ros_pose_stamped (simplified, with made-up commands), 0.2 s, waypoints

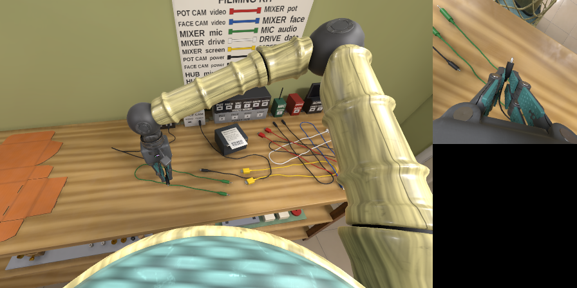R 457 202 106, -9 -4 -100, -39 92 0, 12. Base. Head 3 48. Camera 129 4 637, 67 3 -75, 5 -100 0
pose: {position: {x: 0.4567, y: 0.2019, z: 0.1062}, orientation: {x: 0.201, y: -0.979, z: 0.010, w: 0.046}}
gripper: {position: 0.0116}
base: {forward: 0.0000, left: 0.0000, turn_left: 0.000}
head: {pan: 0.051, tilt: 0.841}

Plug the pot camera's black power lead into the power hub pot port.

pose: {position: {x: 0.5007, y: 0.1745, z: 0.1229}, orientation: {x: -0.018, y: -0.999, z: 0.002, w: 0.048}}
gripper: {position: 0.0005}
